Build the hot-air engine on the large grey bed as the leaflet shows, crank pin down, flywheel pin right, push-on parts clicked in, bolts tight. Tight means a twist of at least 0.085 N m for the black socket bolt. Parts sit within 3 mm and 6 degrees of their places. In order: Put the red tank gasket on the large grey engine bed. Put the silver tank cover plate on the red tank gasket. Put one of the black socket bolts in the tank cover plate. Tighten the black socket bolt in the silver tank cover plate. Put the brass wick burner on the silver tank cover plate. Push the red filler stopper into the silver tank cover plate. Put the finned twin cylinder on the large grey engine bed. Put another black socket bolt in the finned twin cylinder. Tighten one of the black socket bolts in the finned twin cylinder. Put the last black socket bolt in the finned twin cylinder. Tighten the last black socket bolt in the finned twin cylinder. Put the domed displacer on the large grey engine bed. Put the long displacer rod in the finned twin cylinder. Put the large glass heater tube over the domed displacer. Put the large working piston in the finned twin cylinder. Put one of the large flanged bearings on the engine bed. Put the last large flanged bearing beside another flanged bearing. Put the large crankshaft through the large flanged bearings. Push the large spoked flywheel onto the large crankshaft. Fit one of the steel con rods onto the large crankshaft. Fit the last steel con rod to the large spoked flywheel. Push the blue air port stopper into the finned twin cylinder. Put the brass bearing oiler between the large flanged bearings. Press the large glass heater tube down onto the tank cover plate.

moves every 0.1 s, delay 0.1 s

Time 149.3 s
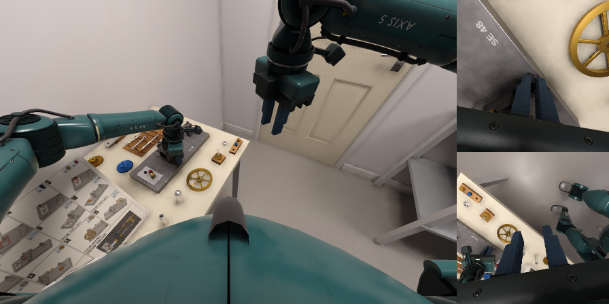C550 R529568321499600498547499412028e600526302 L456643355491600499516500401008e416559302 E500550

L499500498499558499500
L499500498499559500500
L498500499500559500500
L498500500500550500510
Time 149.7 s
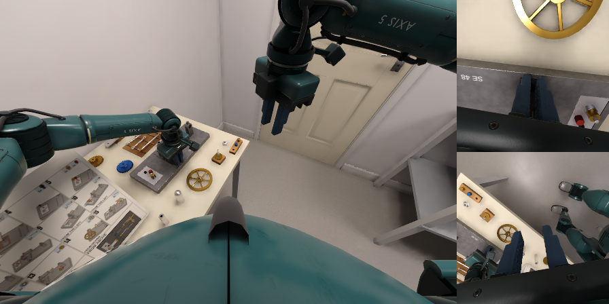C550 R529568321499600498547499412028e600526302 L455643354493600505434499425008e413558301 E500550

L500500501500509500505
L502500502500465500500
L502501502500445500500
L501500502500442500500e510502505
